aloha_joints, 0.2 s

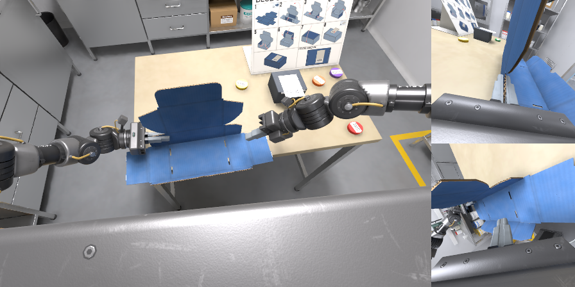R joints 66 51 -103 113 -25 -3 -37, 431 -148 975, 10 70 -71, -5 -71 -71, 0. L joints 50 35 -110 65 20 51 -120, 495 135 907, 5 -98 -18, -100 -7 6, 3. Torso joints 903. Base. Head -6 63. Camera 112 -6 1578, 45 -4 -89, -10 -100 0
[0.878, 0.617, -1.928, 1.127, 0.350, 0.885, -2.092, 0.02, 1.147, 0.894, -1.790, 1.970, -0.444, -0.049, -0.654, 0.00, 0.903, 0.000, 0.000, 0.000, -0.098, 1.101]

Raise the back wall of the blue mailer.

[0.872, 0.610, -1.935, 1.111, 0.371, 0.894, -2.132, 0.00, 1.118, 0.873, -1.786, 1.678, -0.403, 0.338, -0.863, 0.00, 0.903, 0.000, 0.000, 0.000, -0.097, 1.101]
